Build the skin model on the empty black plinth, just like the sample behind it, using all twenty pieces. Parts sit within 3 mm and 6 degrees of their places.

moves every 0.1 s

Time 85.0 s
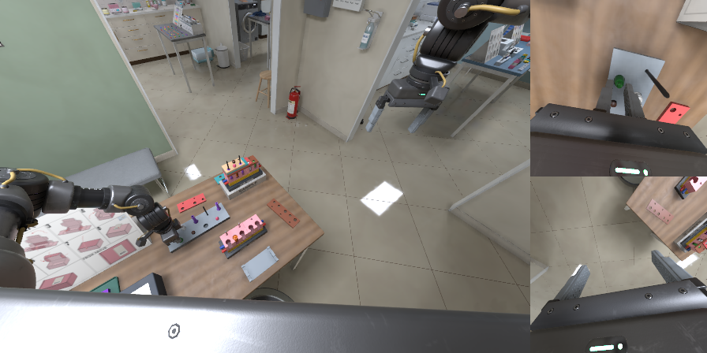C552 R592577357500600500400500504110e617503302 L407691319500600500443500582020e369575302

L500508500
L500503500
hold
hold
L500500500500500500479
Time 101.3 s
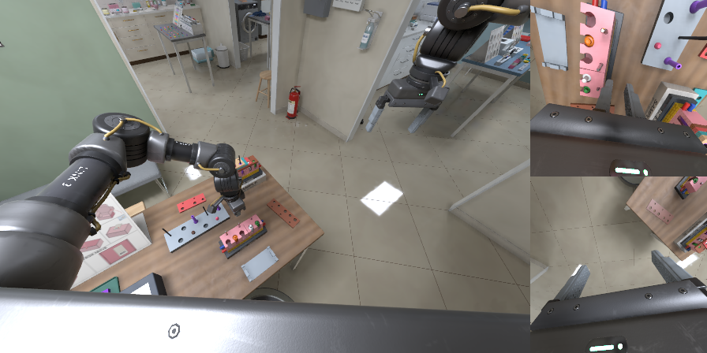C552 R592577357500600500400500504110e617503302 L470666340501600500443501582021e420565333

L456510533500500501503e472496494
L456514533e477499494
L457515532e481502494
L463515527
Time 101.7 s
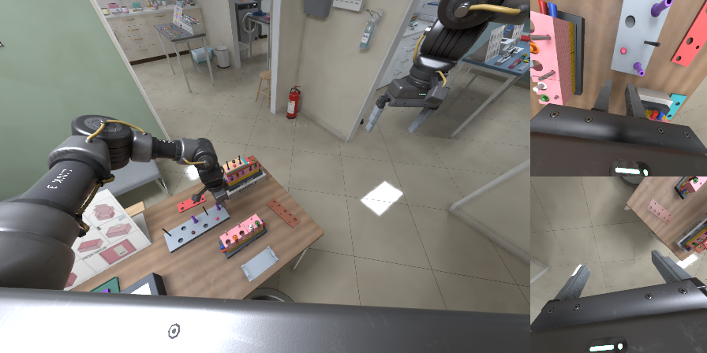C552 R592577357500600500400500504110e617503302 L452672353500600499443500582024e409565331

L469514523
L479513515
L487510509
L495506504
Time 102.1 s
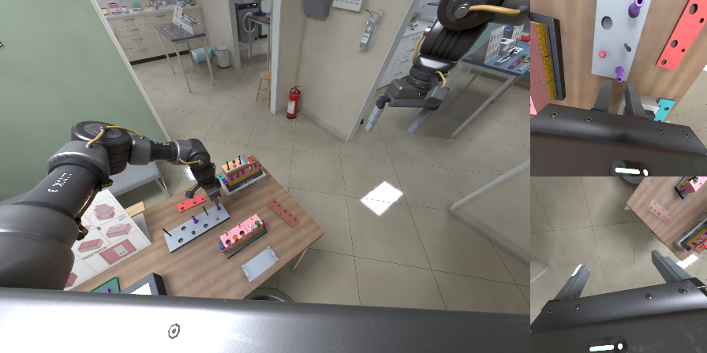C552 R592577357500600500400500504110e617503302 L444677359500600500443500582024e407568329

L499503501
hold
hold
hold
L500505500
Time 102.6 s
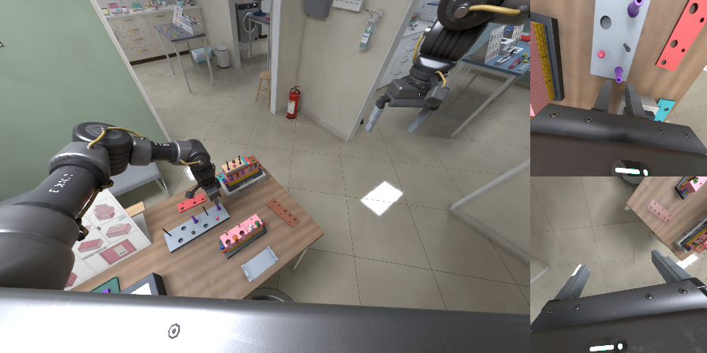C552 R592577357500600500400500504110e617503302 L444677359500600500443500582024e407569329

L500510499
L500515499
L500518500
L500519500
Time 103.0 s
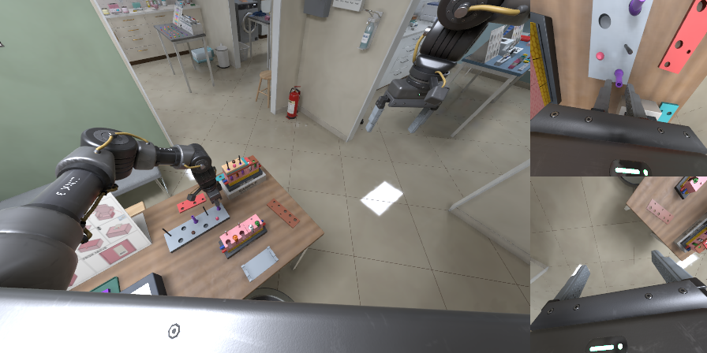C552 R592577357500600500400500504110e617503302 L444683359500600500443500582024e409573329

L500517500
L500511500
L500506500
hold
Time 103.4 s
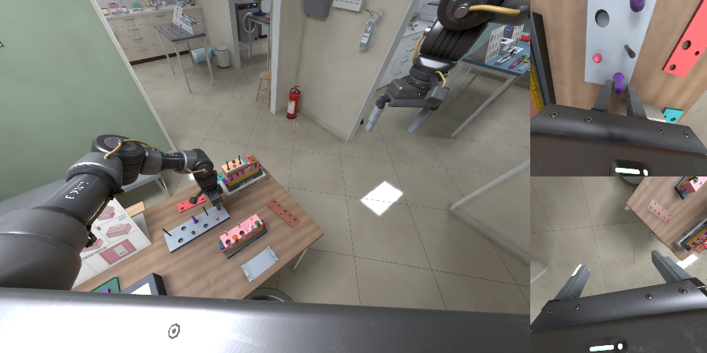C552 R592577357500600500400500504110e617503302 L444688359500600500443500582024e411577328

L500501499
L499500500500500500475
hold
L500500500
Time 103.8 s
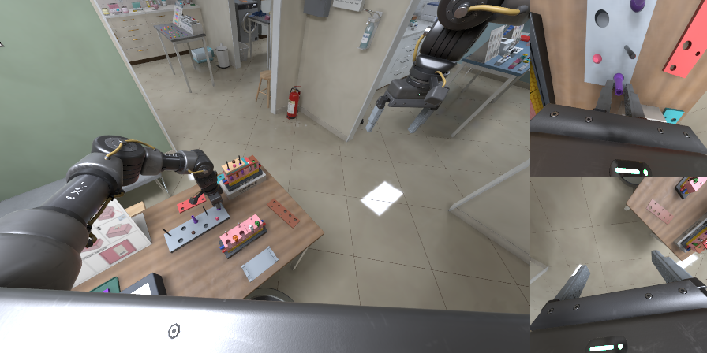C552 R592577357500600500400500504110e617503302 L444688359500600500443500582013e411577328

hold
hold
hold
L500497500
L500493500
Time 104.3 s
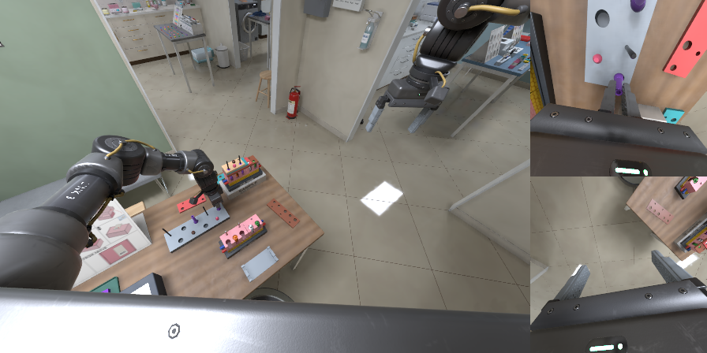C552 R592577357500600500400500504110e617503302 L444688359500600500443500582012e411577328

L500487500
L500482499e493485502
L502476495e492481503
L505473489e489480501
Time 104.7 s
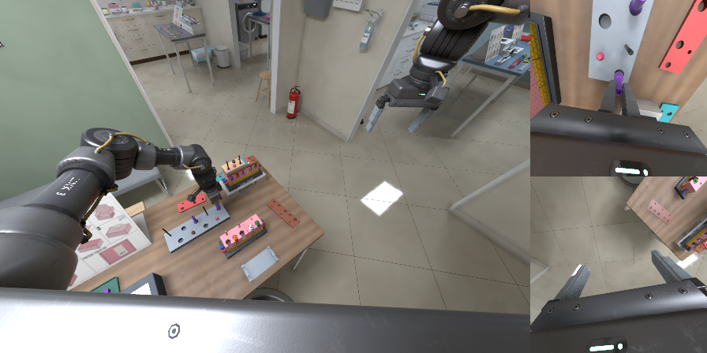C552 R592577357500600500400500504110e617503302 L444681358500600500443500582012e408571329

L508471480e487480500
L512470472
L516469464
L518469460
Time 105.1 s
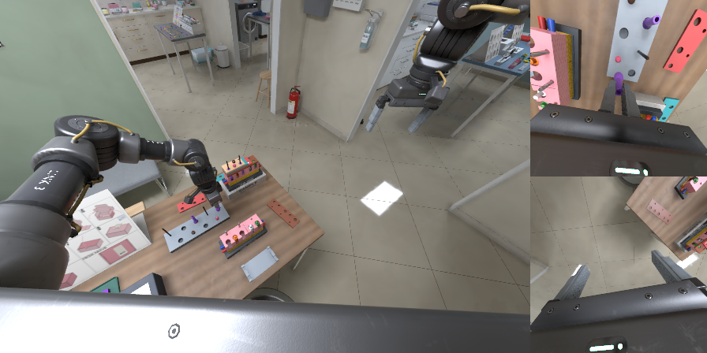C552 R592577357500600500400500504110e617503302 L448670350500600500443500582012e403563329

L519469458
L519470458e504482504
L519473456
L519479456
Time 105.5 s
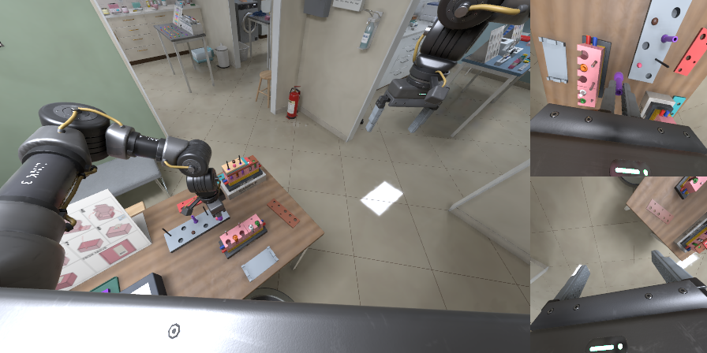C552 R592577357500600500400500504110e617503302 L457656330500600500443500582012e404556330

L519489458
L518499462
L513510470
L508516481
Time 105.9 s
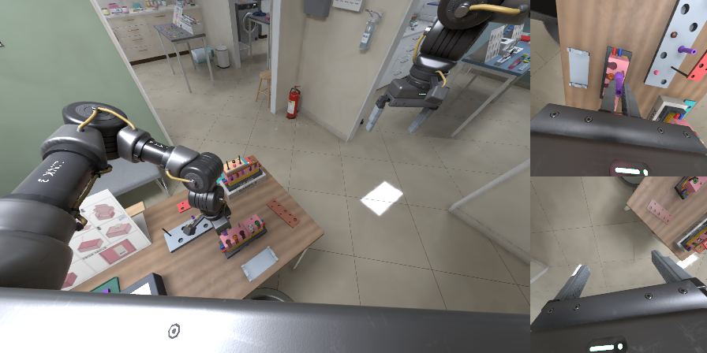C552 R592577357500600500400500504110e617503302 L463654314500600500443500582012e412559332

L504516490
L501513497
L500508499
L500504500
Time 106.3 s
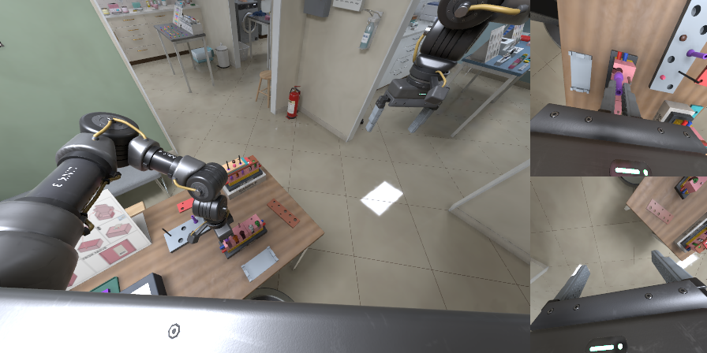C552 R592577357500600500400500504110e617503302 L465660312500600500443500582012e414564332

hold
L500500500
hold
hold
L500504500
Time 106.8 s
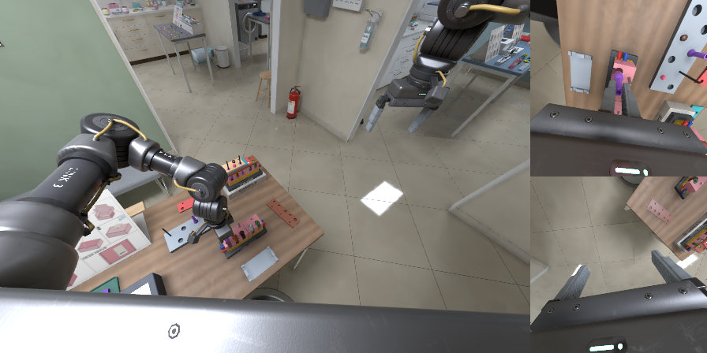C552 R592577357500600500400500504110e617503302 L465660312500600500443500582012e414565332

L500509500
L500512500
L500513500e501509498
L500513500e501507499
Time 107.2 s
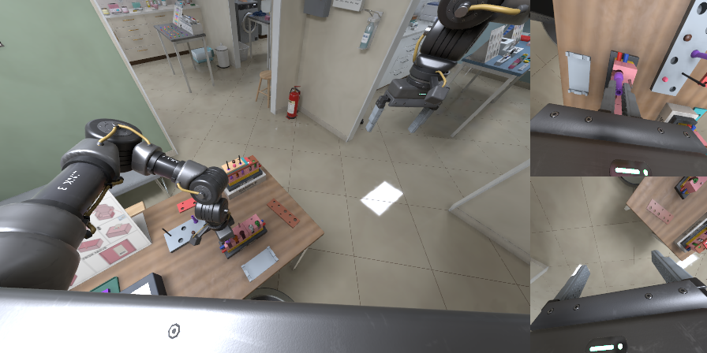C552 R592577357500600500400500504110e617503302 L465664312500600500443500582012e414568331

L500512499
L500515499
L500518500
L500516500
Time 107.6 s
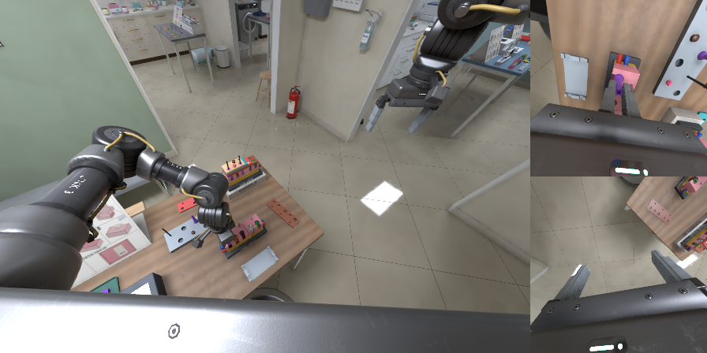C552 R592577357500600500400500504110e617503302 L465671312500600500443500582012e414573330

L500511500
L500505500
hold
hold
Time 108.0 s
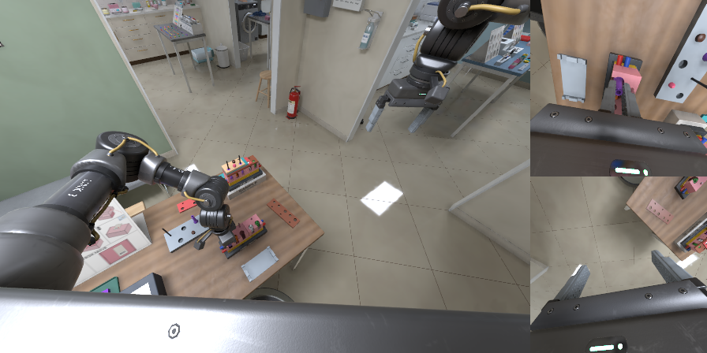C552 R592577357500600500400500504110e617503302 L465674312500600500443500582012e414575330

L500500500500500500515
L500500500500500500509
hold
hold
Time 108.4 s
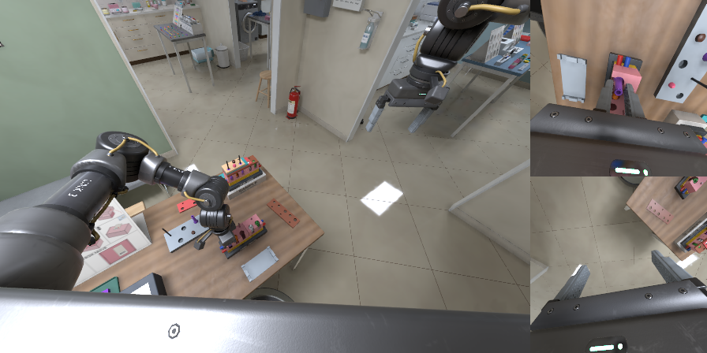C552 R592577357500600500400500504110e617503302 L465674312500600500443500582021e414575329

hold
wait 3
L499496500
L499491500
L497484502
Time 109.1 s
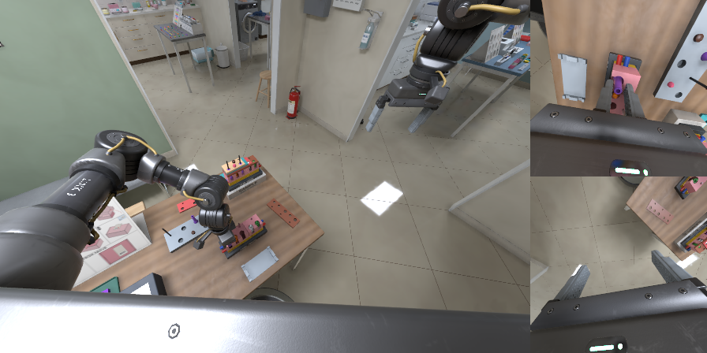C552 R592577357500600500400500504110e617503302 L465672312500600500443500582021e414574330

L493481504
L484481510
L475486516500500500503
L464495524500500500503e462483490
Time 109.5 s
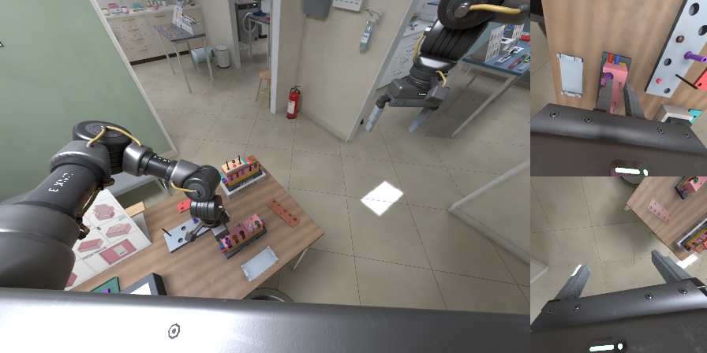C552 R592577357500600500400500504110e617503302 L458665316500600500443500582021e406567329

L456503528
L453509531
L452512531
L453513531
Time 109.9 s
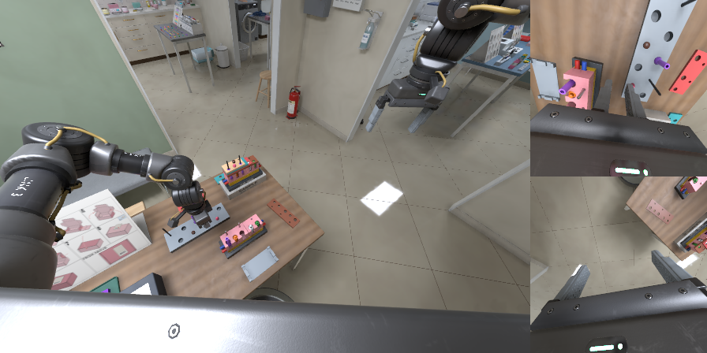C552 R592577357500600500400500504110e618503302 L440668328500600500443500582024e390564322

L454513530
L460513526e483501488
L467514522e489501492
L478512515e495502496
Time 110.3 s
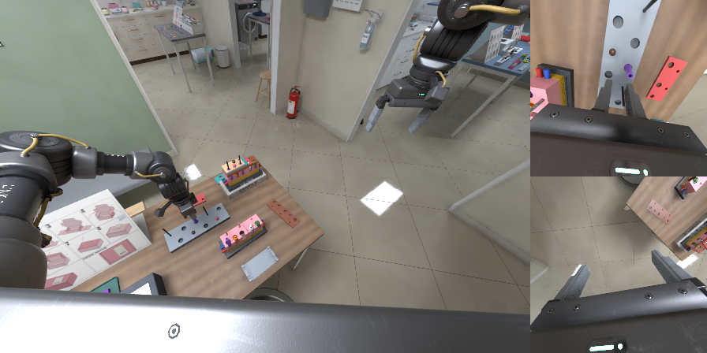C552 R592577357500600500400500504110e617503302 L423674340500600499443501582024e382565317

L486510509
L494505504
L499503501
hold
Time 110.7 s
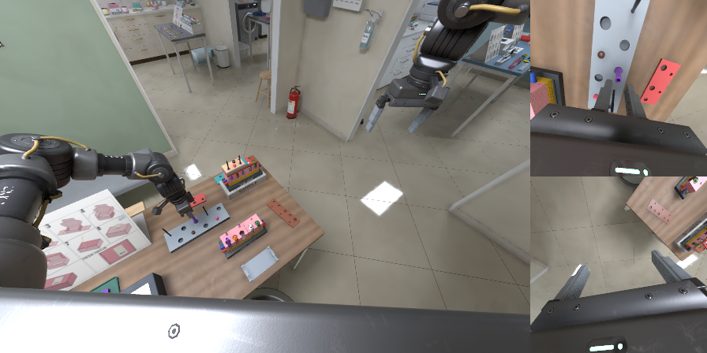C552 R592577357500600500400500504110e617503302 L419677342500600500443500582024e382566316

hold
L500500500
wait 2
L500504500
L500509500
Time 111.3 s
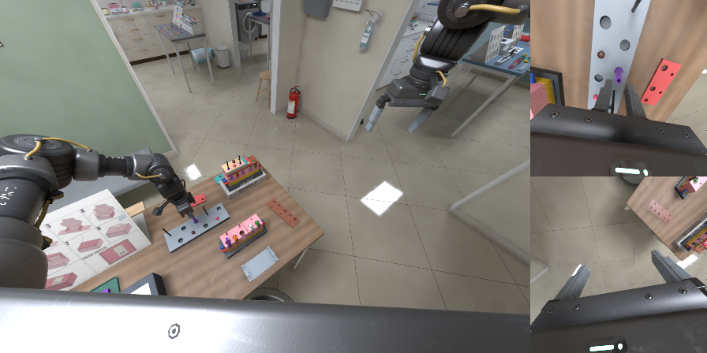C552 R592577357500600500400500504110e617503302 L419678342500600500443500582024e382566316

L500515499
L500519500
L500519500
L500516500
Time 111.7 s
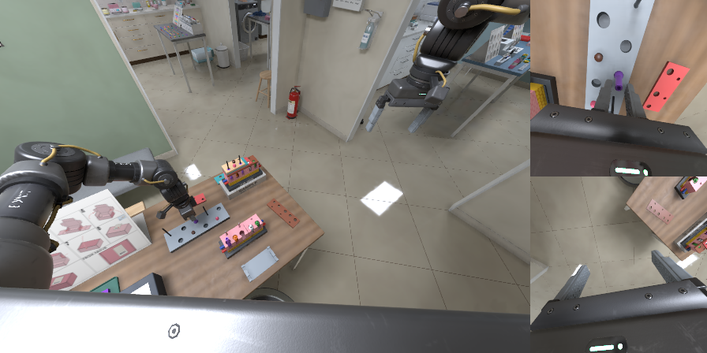C552 R592577357500600500400500504110e617503302 L419686342500600500443500582024e384572317

L500511499
L500506500
hold
L500501500
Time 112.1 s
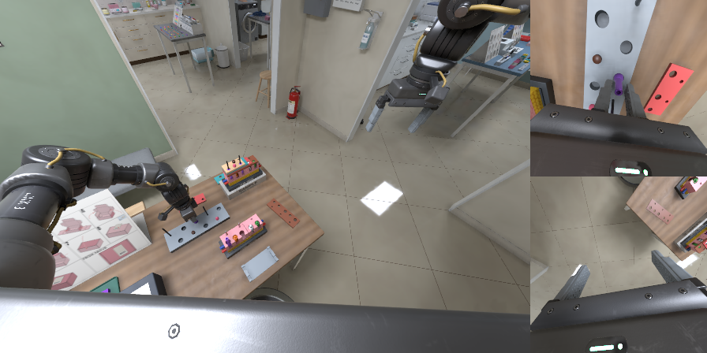C552 R592577357500600500400500504110e617503302 L419688342500600500443500582024e385574317

L500500500501500500476
hold
hold
hold
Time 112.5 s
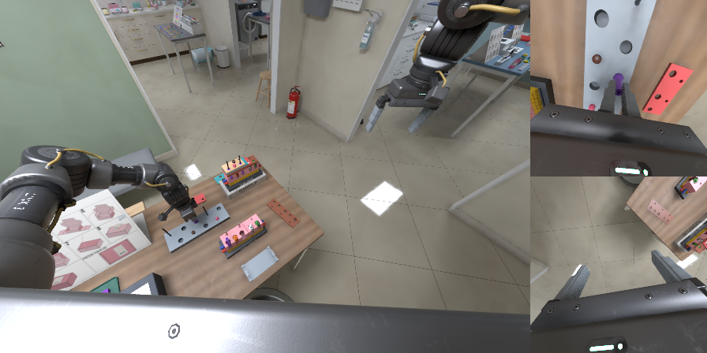C552 R592577357500600500400500504110e617503302 L419688342500600501443499582012e385574316

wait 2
L500497500
L500493500
L500488500
L501483499
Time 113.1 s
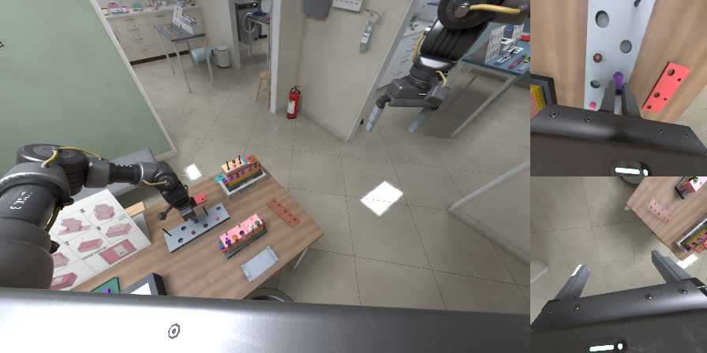C552 R592577357500600500400500504110e617503302 L419686342500600501443499582012e384572316

L505477498e496483502
L510474496499500500500e499482504
L520473493e503484506
L529474490e507487508
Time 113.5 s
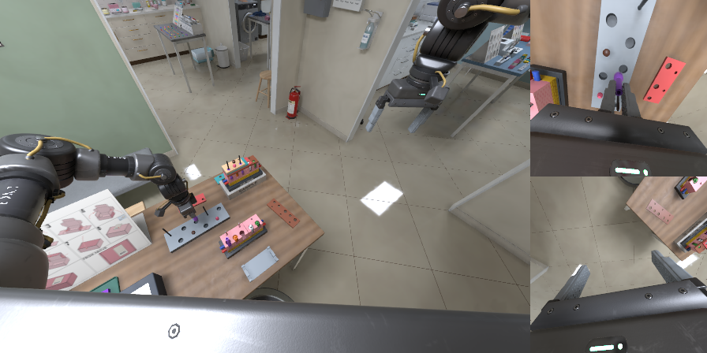C552 R592577357500600500400500504110e617503302 L423675340500600500443500582012e383566317

L537474487e514488512
L542473485e520489515
L544474484e525489517
L545474484e528488518
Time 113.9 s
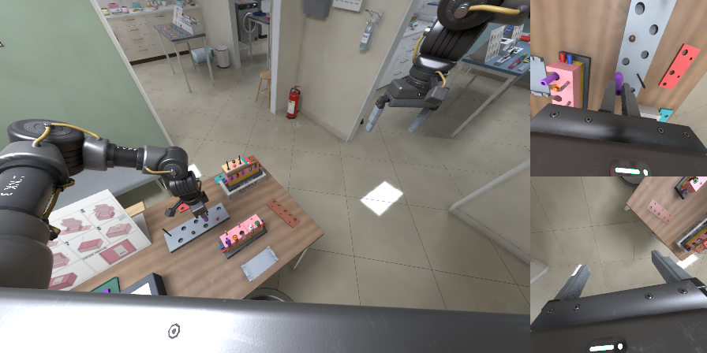C552 R592577357500600500400500504110e617503302 L440664335500600500443500582012e391561323

L545474483e532489518
L544475484e536487518
L545479483
L546484483
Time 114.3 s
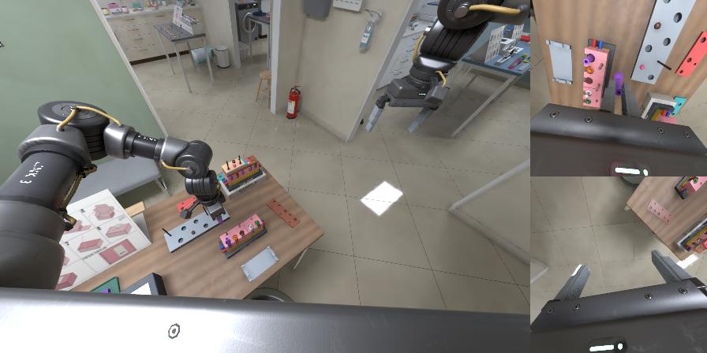C552 R592577357500600500400500504110e617503302 L459654328500600500443500582012e406556331

L544495484
L539504487
L530513489
L519517493
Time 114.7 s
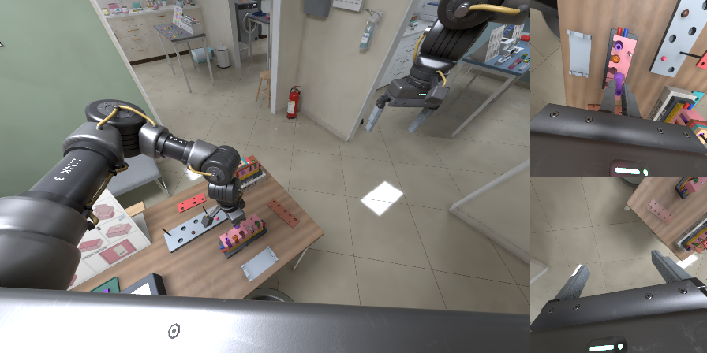C552 R592577357500600500400500504110e617503302 L475655322499600500443500582012e422559335

L509516496
L502512499
L499507500
L499503500
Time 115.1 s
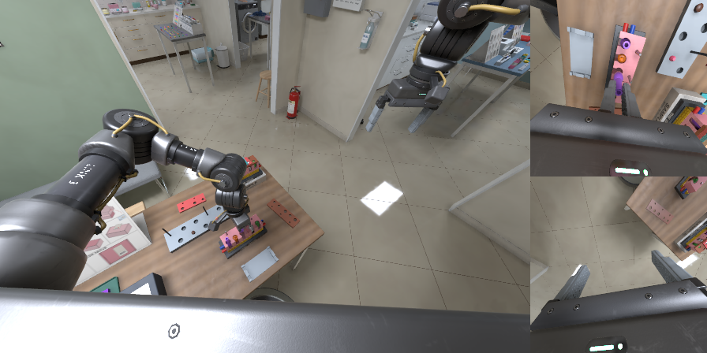C552 R592577357500600500400500504110e617503302 L478660321500600500443500582012e425564334

L500501500
hold
hold
hold
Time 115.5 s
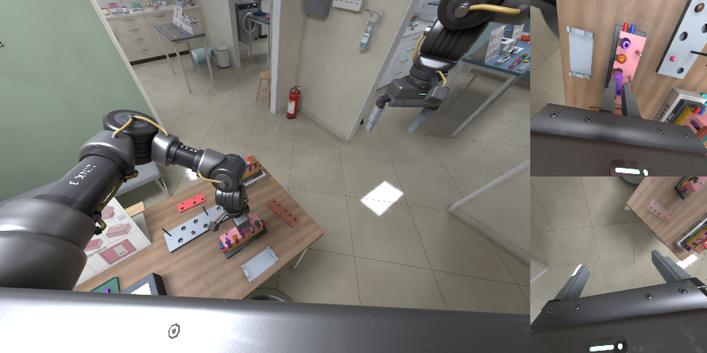C552 R592577357500600500400500504110e617503302 L478660321500600500443500582012e425564334

L500504500
L500508500
L500512500e502506499
L500513500
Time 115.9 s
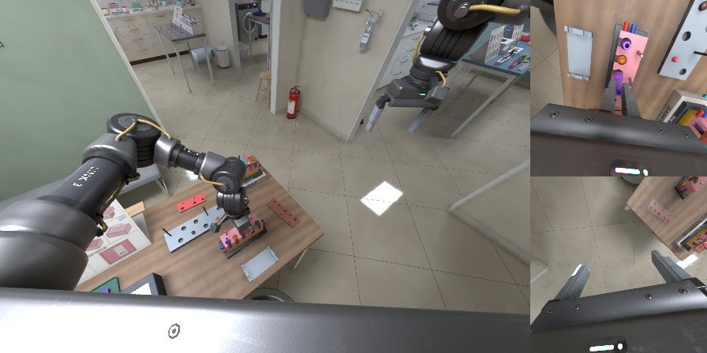C552 R592577357500600500400500504110e617503302 L478664321500600500443500582012e426566334

L500513500
L500512499
L500515499
L500519499
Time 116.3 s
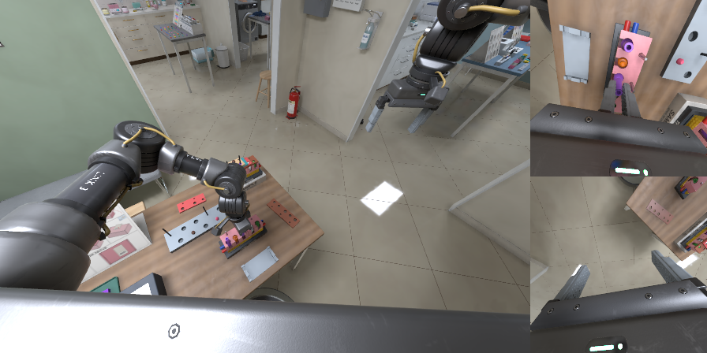C552 R592577357500600500400500504110e617503302 L478670321500600500443500582012e426570333

L500516500
L500511500
L500505500
hold
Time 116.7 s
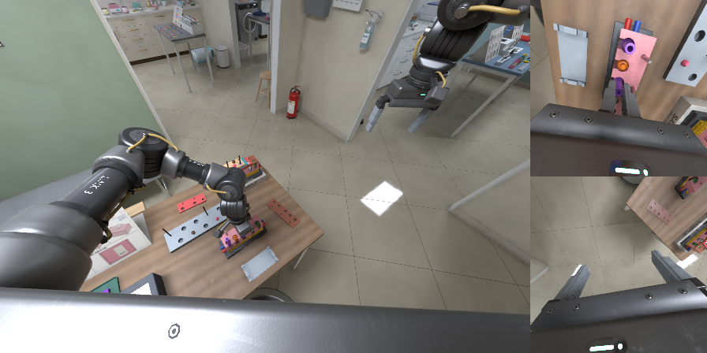C552 R592577357500600500400500504110e617503302 L478674321500600500443500582012e426574332

hold
L499500500500500500515
L499500500500500500509
hold
L500500500
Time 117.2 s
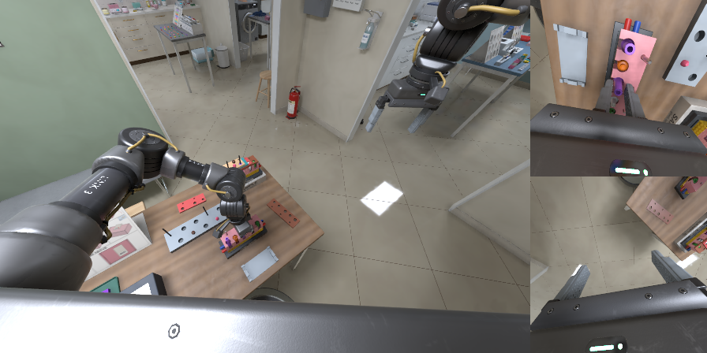C552 R592577357500600500400500504110e617503302 L478674321500600500443500582021e426574332

hold
hold
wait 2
L500490500
L500480500
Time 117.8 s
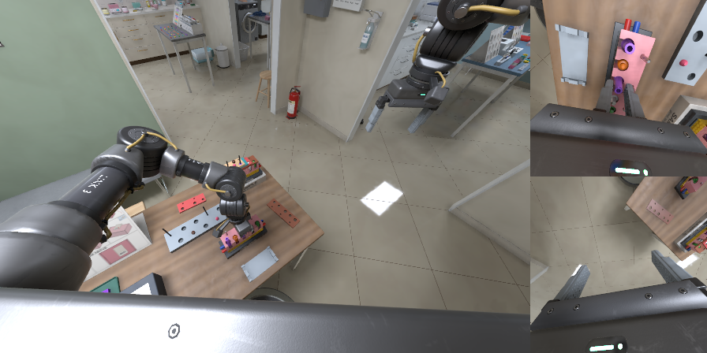C552 R592577357500600500400500504110e617503302 L478672321500600500443500582021e426573332

L500472500
L500470499e500477505
L500479500e500482504
Le500491502
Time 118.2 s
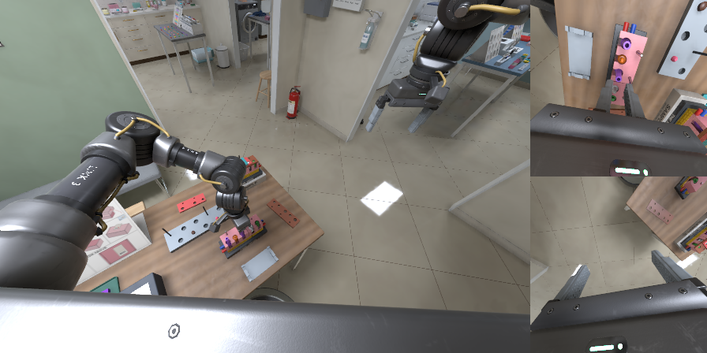C552 R592577357500600500400500504110e617503302 L478662321500600500443500582021e425565334

hold
hold
hold
L500499500
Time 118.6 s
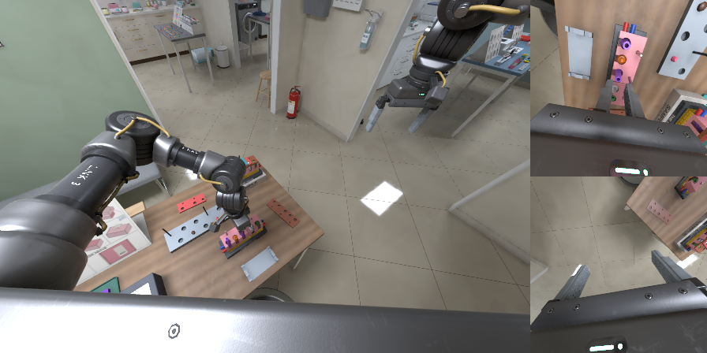C552 R592577357500600500400500504110e617503302 L478662321500600500443500582021e426565334

R500502499
R500505500e500505500 Le500502501
R500508500e499509500 Le499503501
R500510500e499511500 Le499503501
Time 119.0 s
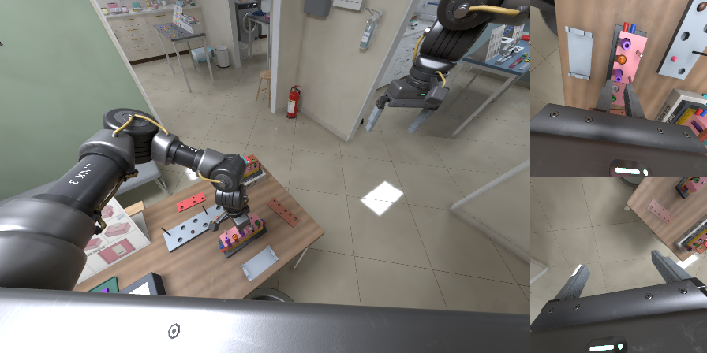C552 R592577357500600500400500504110e617502302 L478659321500600500443500582021e425563334

R500512500e500512500 L500499500e499502501
R500514500e500514500 Le499503501
R500516499e500517500 Le499503502
R500518500e500519500 Le499503502
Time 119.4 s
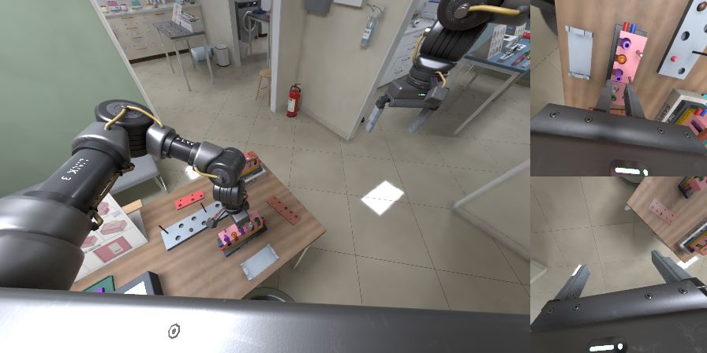C552 R592577357500600500400500504110e617502302 L478653321500600500443500582021e425558335

R500519500e500520500 Le499504501
R500521500e500521500 Le499504501
R500522500e500521500 Le499504501
R500522500e500521500 Le499503500
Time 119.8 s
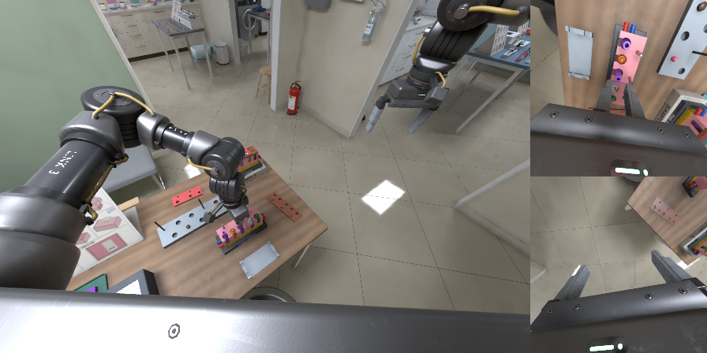C552 R592577357500600500400500504110e617503302 L478645321500600500443500582021e425552335

R499522499e500522500 Le499504500
R499522499e500523500 Le498504500
R500522500e500523500 Le498504499
R500521500e500522500 Le498504499
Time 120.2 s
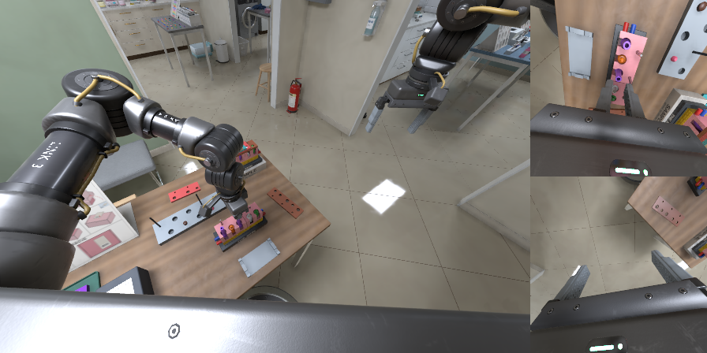C552 R592577357500600500400500504110e617502302 L478635321500600500443500582021e424543335

R500520500e500520500 Le498504498
R500519500e500520500 Le498504498
R500517500e500518500 Le498503498
R500515500e500515500 Le499503498
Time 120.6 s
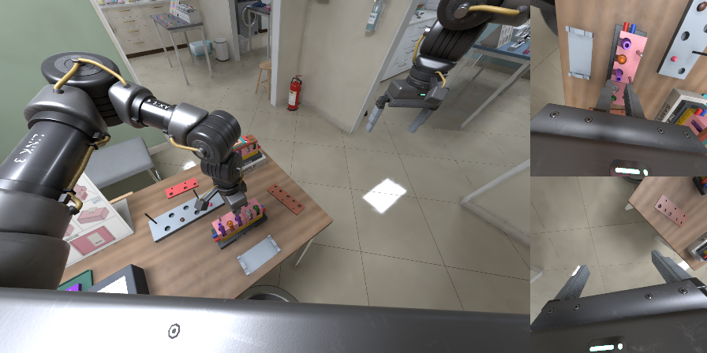C552 R592577357500600500400500504110e617503302 L478627321500600500443500582021e423537335

R500513500e500513500 L500501500e499503498
R500511499e500511500 Le499502498
R500509499e500509500 Le499502499
R500506500e500506500
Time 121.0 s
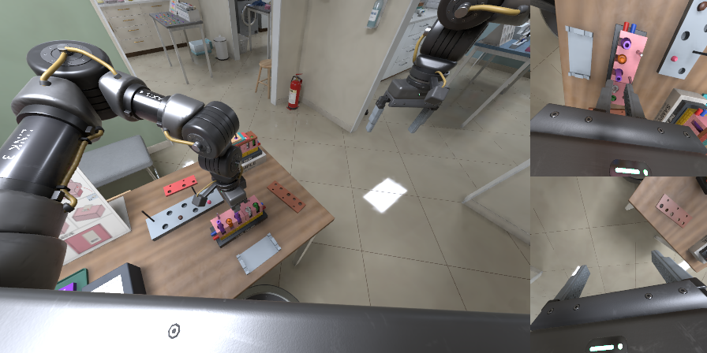C552 R592577357500600500400500504110e617503302 L478622321500600500443500582021e423533334

hold
hold
hold
L504502503500503500504
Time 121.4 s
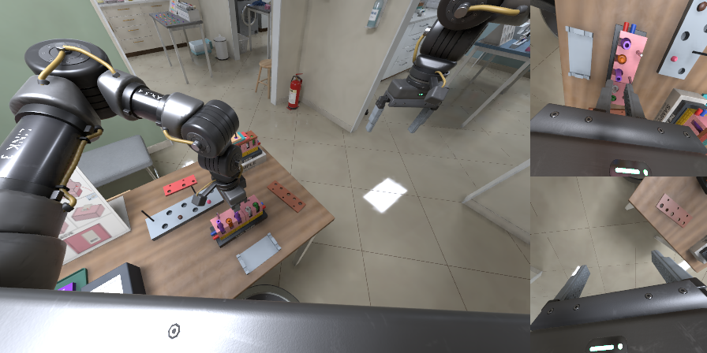C552 R592577358500600500400500504110e617503302 L478622321500600500443500582021e423532334

L510504507500508500514e510495501
L518507513500516500500e522489500
L527509520500523500528e529491501
L535512526500529500500e535500502
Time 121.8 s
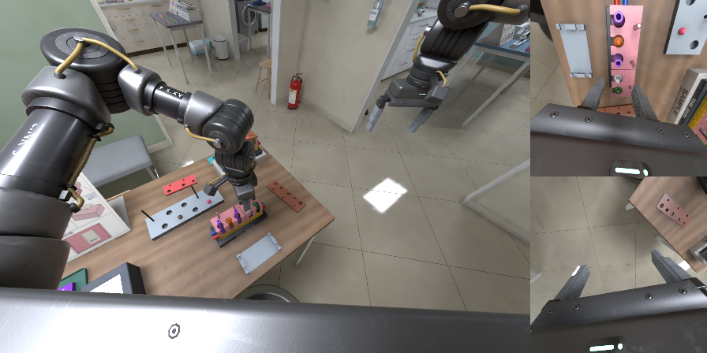C552 R592576358500600500400500504110e617503302 L487625328500600500467500594050e431529334

L539514529500533500515e539506502
L540515530500535499500e539509501
L540516530500535499509e541510499
L539519529501534499500e543512497
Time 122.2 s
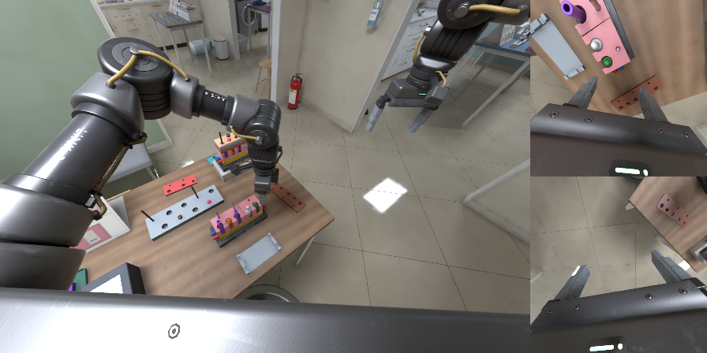C552 R592577358500600500400500504110e617503302 L503632340500600499516501599072e447533334

L539523528501533499500e547515494
L537529527501532500500
L534533526501529500500
L530534523501525499500e537537491
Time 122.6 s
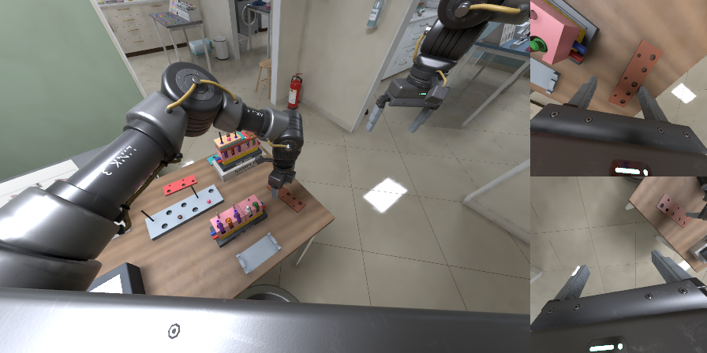C552 R592576358500600500400500504110e617503302 L518644351499600499557501582072e467541331

L524531518501521499500e530541491
L515525511501514500500e522534491
L509517506501508500500e513523492
L504510502
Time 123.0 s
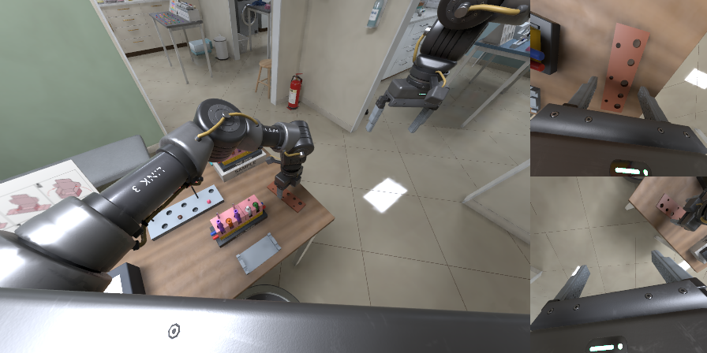C552 R592577358500600500400500504110e617503302 L524653356500600499571501570072e477555327

L501504501
hold
L499501500
hold
